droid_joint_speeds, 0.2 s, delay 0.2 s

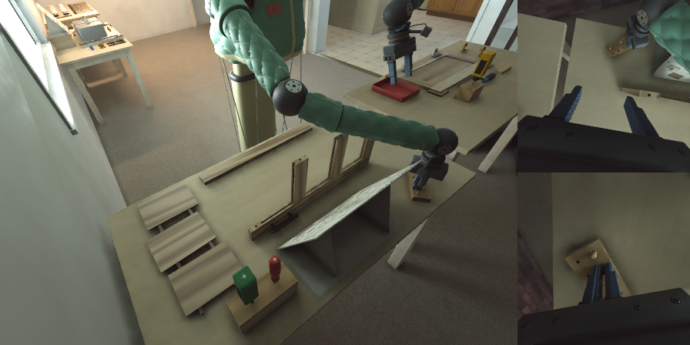R joints 66 10 -85 54 70 -77 -69, 934 23 34, 0 0 -100, -91 -41 0, 7. L joints 109 41 -117 124 71 -69 -95, 693 122 347, 37 2 -93, -4 -100 -4, 71. Torso joints 830. Base. Camera 1168 -803 782, -62 37 -69, 57 82 -7

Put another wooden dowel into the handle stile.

[0.05, 0.12, 0.03, 0.28, 0.00, -0.13, 0.18, 1.00, 0.04, -0.11, -0.21, 0.21, -0.01, -0.10, -0.32, 0.36, -0.003, 0.000, 0.000, 0.00]
